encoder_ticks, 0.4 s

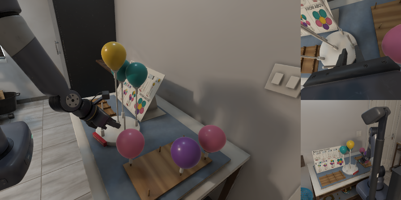R joints 19 33 124 130 27 -155, 478 -61 976, 70 13 -70, 18 -98 0, 26. Torso joints 578. Base. Camera 321 -548 1340, 50 74 -45, 84 -54 5
2264,2426,3458,3529,2359,283,26,578,0,0,2048

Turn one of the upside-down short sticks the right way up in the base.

2261,2439,3452,3543,2361,270,26,578,0,0,2048
